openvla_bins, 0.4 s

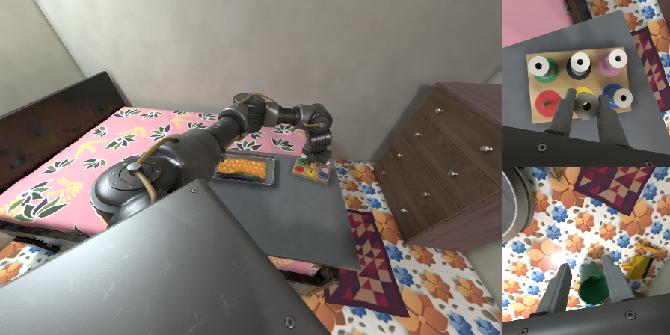R 516 393 313, 11 64 76, 88 -42 23, 40. L 301 -27 791, 28 39 88, 75 49 -45, 27. Base. Head 50 47. Camera 1395, 0 -68 -73

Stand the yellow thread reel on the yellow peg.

128 128 128 128 128 128 92 127 133 132 128 128 128 55 128 128 128 128 128
